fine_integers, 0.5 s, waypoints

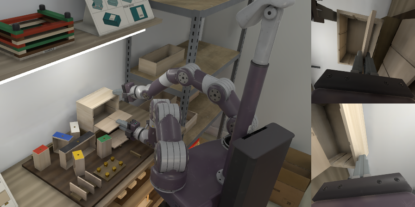R 738 4 230, 88 35 -33, 31 13 94, 0. L 620 52 113, 95 32 1, 1 0 -100, 10. Base. Camera -515 760 1042, 66 -55 -51, -60 -80 8
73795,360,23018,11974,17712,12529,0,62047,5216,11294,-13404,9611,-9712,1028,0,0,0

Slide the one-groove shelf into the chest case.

73755,404,22656,11986,17720,12509,0,63326,5685,11340,-13407,9626,-9716,0,13,4,-1
